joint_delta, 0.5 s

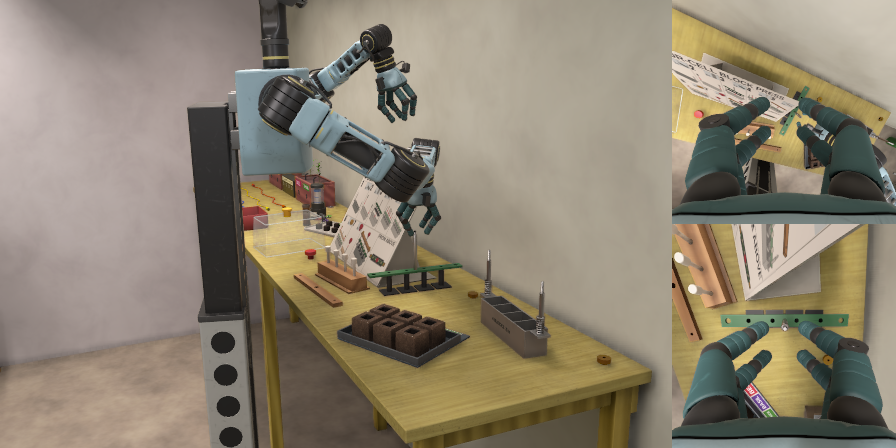R joints 55 3 -77 81 -119 79 -117, 406 125 183, -5 28 -96, 99 16 0, 30, tips 19 -23 131, 19 23 132, -19 23 131, -19 -23 131. L joints 80 75 -48 131 -89 107 1, 399 287 473, 32 5 -95, 59 -79 16, 29, tips 18 23 131, 19 -23 131, -19 -23 131, -19 23 131. Torso joints 903. Base. Camera 62 -1547 622, 7 97 -24, 100 -8 -4

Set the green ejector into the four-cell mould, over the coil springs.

R471497479452488445467475t500514495i500480493m500481494r500519494 L500500500500500500500499i500500500m500500500r500500500 B500500500
